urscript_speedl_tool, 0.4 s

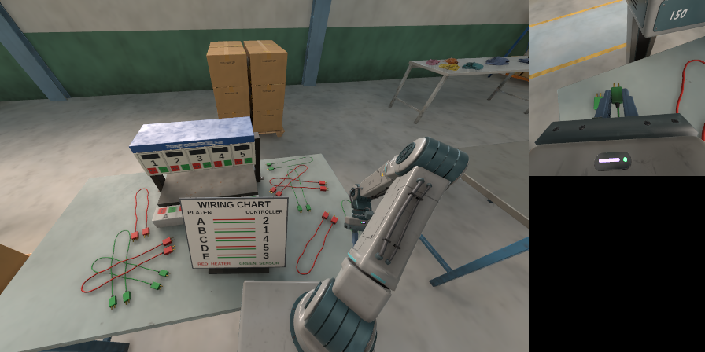R 379 705 297, -10 65 -76, -99 1 14, 19. Base. Camera 765, 0 70 71, 100 0 0

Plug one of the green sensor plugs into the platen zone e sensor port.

speedl(in_tool([-0.039, 0.147, -0.096, 0.31, -0.28, 0.47]), a=5)
rq_move(254)
set_base([0.000, 0.000, 0.000])
